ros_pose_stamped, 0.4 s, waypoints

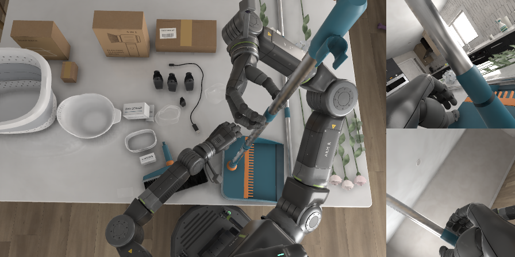R 243 -240 1597, -98 10 17, 11 99 4, 36, tips 15 21 124, 21 73 126, 4 72 125, -12 73 122, -27 75 109. L 300 -322 1028, -11 -58 -81, 2 81 -58, 7, tips 16 -36 125, 21 -58 126, 3 -59 125, -13 -59 122, -27 -61 109. Camera 202 10 2171, 19 -20 -96, -70 -72 1
right_pose: {position: {x: 0.2429, y: -0.2402, z: 1.5973}, orientation: {x: -0.018, y: -0.643, z: -0.055, w: 0.764}}
right_gripper: {position: 0.0360}
right_thumb: {thumb_x: 0.0152, thumb_y: 0.0213, thumb_z: 0.1239}
right_index: {index_x: 0.0212, index_y: 0.0725, index_z: 0.1257}
right_middle: {middle_x: 0.0042, middle_y: 0.0721, middle_z: 0.1250}
right_ring: {ring_x: -0.0125, ring_y: 0.0730, ring_z: 0.1217}
right_little: {little_x: -0.0272, little_y: 0.0749, little_z: 0.1094}
left_pose: {position: {x: 0.3003, y: -0.3218, z: 1.0282}, orientation: {x: -0.025, y: -0.951, z: 0.304, w: 0.049}}
left_gripper: {position: 0.0075}
left_thumb: {thumb_x: 0.0155, thumb_y: -0.0359, thumb_z: 0.1247}
left_index: {index_x: 0.0208, index_y: -0.0581, index_z: 0.1256}
left_middle: {middle_x: 0.0034, middle_y: -0.0587, middle_z: 0.1250}
left_ring: {ring_x: -0.0125, ring_y: -0.0585, ring_z: 0.1219}
left_little: {little_x: -0.0274, little_y: -0.0607, little_z: 0.1093}

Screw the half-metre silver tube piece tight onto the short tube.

right_pose: {position: {x: 0.2421, y: -0.2393, z: 1.5973}, orientation: {x: -0.019, y: -0.643, z: -0.055, w: 0.764}}
right_thumb: {thumb_x: 0.0153, thumb_y: 0.0209, thumb_z: 0.1239}
right_index: {index_x: 0.0214, index_y: 0.0718, index_z: 0.1253}
right_middle: {middle_x: 0.0042, middle_y: 0.0718, middle_z: 0.1246}
right_ring: {ring_x: -0.0125, ring_y: 0.0735, ring_z: 0.1217}
right_little: {little_x: -0.0273, little_y: 0.0744, little_z: 0.1094}
left_pose: {position: {x: 0.3009, y: -0.3220, z: 1.0231}, orientation: {x: -0.025, y: -0.952, z: 0.302, w: 0.048}}
left_gripper: {position: 0.0174}
left_thumb: {thumb_x: 0.0121, thumb_y: -0.0266, thumb_z: 0.1261}
left_index: {index_x: 0.0215, index_y: -0.0582, index_z: 0.1251}
left_middle: {middle_x: 0.0034, middle_y: -0.0592, middle_z: 0.1251}
left_ring: {ring_x: -0.0126, ring_y: -0.0584, ring_z: 0.1219}
left_little: {little_x: -0.0274, little_y: -0.0611, little_z: 0.1093}
